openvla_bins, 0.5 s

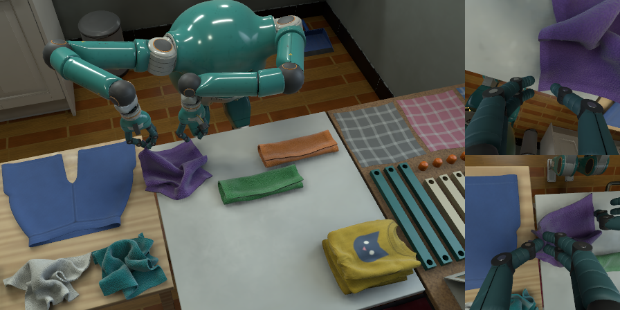R -278 -37 1406, 11 57 82, 96 -29 7, 0, tips 0 -7 143, 12 8 146, -12 8 145. L -135 -65 1499, -4 61 79, -84 40 -35, 25, tips 0 21 146, 12 -20 146, -12 -20 146. Base. Camera 1993, 2 -61 -79

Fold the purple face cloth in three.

128 128 128 128 128 128 0 128 128 128 128 128 128 128 128 128 112 135 145 130 127 123 49 128 128 128 128 128 128 128 128 128 128 128 128
